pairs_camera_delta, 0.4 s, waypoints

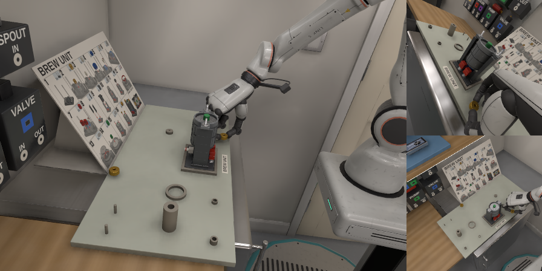R 60 11 915, -13 85 51, -88 14 -46, 8, tips 25 44 154, 25 86 156, 9 62 100, -14 57 89, -30 56 80. Base. Camera 1342, 12 -85 -51

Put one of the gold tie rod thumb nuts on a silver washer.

position x=+12 y=-84 z=-50 rotation rx=+0.7 ry=-4.1 rz=-2.7 grip=-8 thumb thumb_x=+0 thumb_y=+6 thumb_z=-2 index index_x=+1 index_y=-7 index_z=-2 middle middle_x=+0 middle_y=+0 middle_z=-7 ring ring_x=+0 ring_y=+1 ring_z=-7 little little_x=+0 little_y=+1 little_z=-5 | base forward=+0 left=+0 turn_left=+0.0
